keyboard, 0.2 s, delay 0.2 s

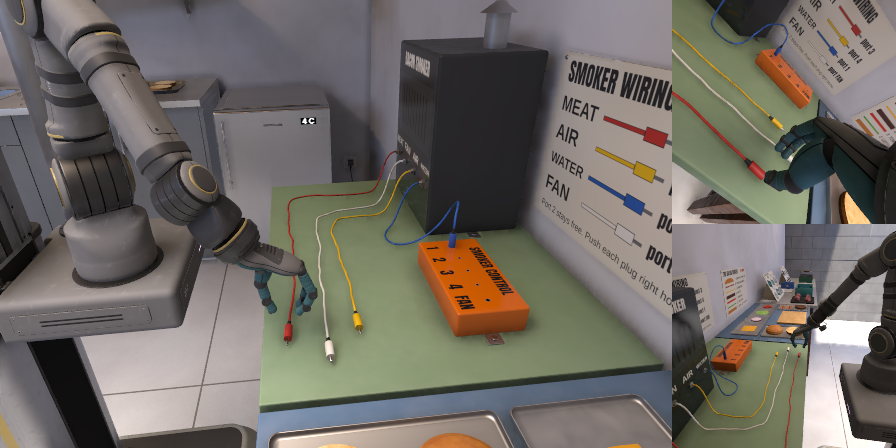R -83 398 509, 1 100 0, 100 -1 3, 26, tips 13 20 105, 20 59 105, 6 59 105. Base. Camera 456, -1 46 89, 100 3 0

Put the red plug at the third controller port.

> f13
